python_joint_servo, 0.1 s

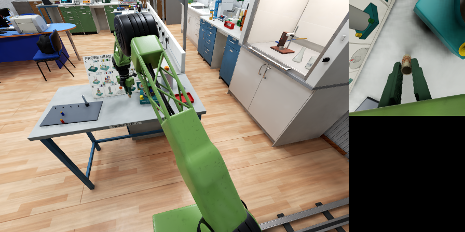R joints -18 51 77 0 53 57, 970 298 46, 0 0 -100, -63 -78 0, 18. Torso joints 633. Base. Camera 20 176 679, 71 -16 -69, -22 -97 0
arm.servo_j([-0.318, 0.890, 1.337, -0.003, 0.917, 1.002])
arm.gripper.move(0.018)
torso.move(0.633)
base.move(0.000, 0.000, 0.000)

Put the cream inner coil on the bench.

arm.servo_j([-0.317, 0.895, 1.339, 0.000, 0.909, 1.001])
arm.gripper.move(0.015)
